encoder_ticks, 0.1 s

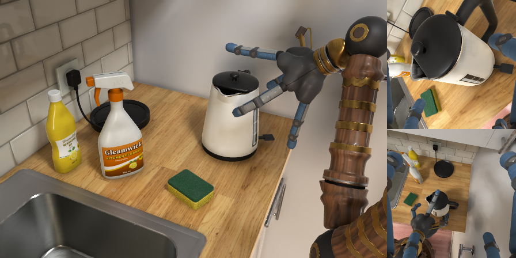R joints -74 102 51 119 -70 -113 53, 619 18 1507, 55 48 -68, 20 -87 -45, 195, tips 0 -110 179, 109 0 179, 0 109 179, -109 0 179. L joints -11 15 -24 133 -39 -116 124, 611 118 1090, 65 34 -68, 45 -89 -2, 160, tips 0 90 179, 137 0 165, 0 -90 179, -144 0 160. Torso joints 408. Camera 9 638 1504, 72 -41 -55, -48 -88 3
1207,3209,2633,3403,1248,766,2650,195,0,-110,179,109,0,179,0,109,179,-109,0,179,1922,2220,1777,3560,1601,733,3460,160,0,90,179,137,0,165,0,-90,179,-144,0,160,408

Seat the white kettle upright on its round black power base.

1207,3208,2634,3404,1249,766,2649,195,0,-110,179,109,0,179,0,109,179,-109,0,179,1813,2223,1871,3530,1533,738,3471,160,0,91,179,142,0,160,0,-90,179,-147,0,156,409
